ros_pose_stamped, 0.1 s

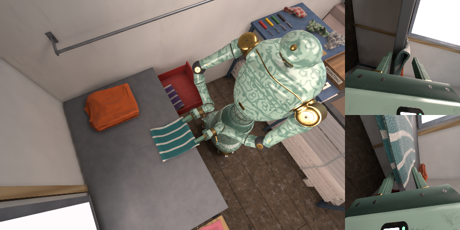R 493 -136 789, 96 0 -29, 29 0 96, 49. L 499 38 785, 100 0 -9, 9 0 100, 55. Base. Camera 785 198 1996, -18 -32 -93, -88 47 1
right_pose: {position: {x: 0.4929, y: -0.1356, z: 0.7894}, orientation: {x: 0.569, y: 0.568, z: 0.423, w: 0.419}}
right_gripper: {position: 0.0489}
left_pose: {position: {x: 0.4987, y: 0.0381, z: 0.7852}, orientation: {x: 0.522, y: 0.523, z: 0.477, w: 0.477}}
left_gripper: {position: 0.0551}
base: {forward: 0.0000, left: 0.0000, turn_left: 0.000}

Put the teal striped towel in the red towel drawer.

right_pose: {position: {x: 0.4922, y: -0.1356, z: 0.7899}, orientation: {x: 0.569, y: 0.568, z: 0.423, w: 0.419}}
right_gripper: {position: 0.0409}
left_pose: {position: {x: 0.4989, y: 0.0380, z: 0.7848}, orientation: {x: 0.522, y: 0.523, z: 0.477, w: 0.476}}
left_gripper: {position: 0.0470}
base: {forward: 0.0001, left: 0.0001, turn_left: 0.000}
